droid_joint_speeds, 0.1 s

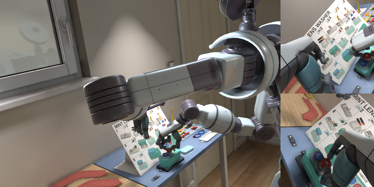R joints 26 15 -46 125 4 -82 18, 487 93 86, 10 -2 -99, 83 55 7, 12, tips 24 35 133, 26 79 136, 9 56 78. L joints 113 77 -118 136 48 -47 49, 508 250 219, 0 0 -100, -90 43 0, 20, tips 24 -30 133, 25 -86 135, 9 -54 93. Torso joints 533. Base. Camera -361 1078 740, 69 -68 -24, -72 -68 -14

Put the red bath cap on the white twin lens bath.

[-0.02, 0.02, 0.00, -0.02, 0.01, 0.06, 0.00, 1.00, 0.000, 0.000, 0.000, 0.000, 0.000, 0.000, 0.000, 0.000, 0.000, 0.00, 0.01, 0.00, 0.00, 0.00, 0.01, -0.01, 0.84, 0.000, 0.000, 0.000, 0.000, 0.000, 0.000, 0.000, 0.000, 0.000, 0.000, 0.000, 0.000, 0.00]
